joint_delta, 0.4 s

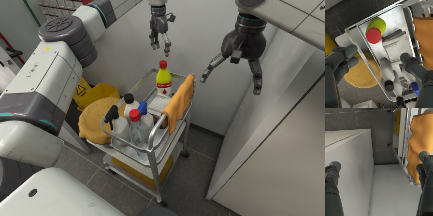R joints 102 11 -73 93 98 -108 -6, 513 48 1173, 0 0 -100, 0 100 0, 126, tips 0 -75 146, 12 74 147, -12 74 147. L joints 106 36 -93 38 -87 98 -116, 706 387 1120, 2 0 -100, -46 -89 -1, 71, tips 0 45 145, 12 -43 146, -12 -43 146. Torso joints 278. Camera 120 42 1454, 57 35 -74, 48 -88 -5

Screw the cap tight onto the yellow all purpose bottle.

R500500500499500500499500 L512507502513500516507501t500500500i500500500m500500500
